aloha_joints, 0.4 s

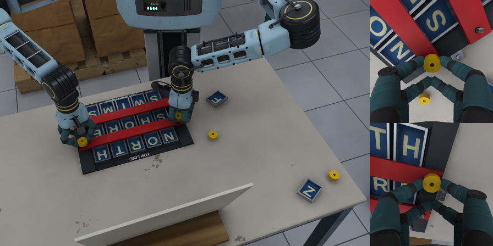R joints 93 65 -109 115 -96 75 -71, 421 -268 40, 1 0 -100, 53 -85 0, 20, tips 19 -17 130, 19 19 130, -19 5 126, -19 -5 126. L joints 96 24 -111 116 87 -71 73, 352 34 40, 0 0 -100, -95 32 1, 18, tips 19 18 130, 19 -16 130, -19 -5 126, -19 5 126. Torso joints 708. Base. Camera 1066 32 900, -63 1 -78, 2 100 0
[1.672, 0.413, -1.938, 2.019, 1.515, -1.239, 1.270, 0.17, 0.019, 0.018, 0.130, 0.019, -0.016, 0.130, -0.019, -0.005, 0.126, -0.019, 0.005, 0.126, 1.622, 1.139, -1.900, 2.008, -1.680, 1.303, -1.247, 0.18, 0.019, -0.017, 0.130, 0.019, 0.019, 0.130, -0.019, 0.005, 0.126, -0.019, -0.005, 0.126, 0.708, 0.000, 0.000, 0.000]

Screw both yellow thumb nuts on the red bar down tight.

[1.685, 0.360, -1.926, 1.936, 1.555, -1.243, 0.124, 0.03, 0.018, -0.011, 0.114, 0.019, 0.025, 0.100, -0.019, 0.023, 0.105, -0.019, -0.022, 0.105, 1.585, 1.097, -1.839, 2.010, -1.679, 1.333, -0.083, 0.05, 0.019, 0.013, 0.113, 0.019, -0.023, 0.101, -0.019, -0.023, 0.104, -0.019, 0.024, 0.104, 0.702, 0.000, 0.000, 0.000]
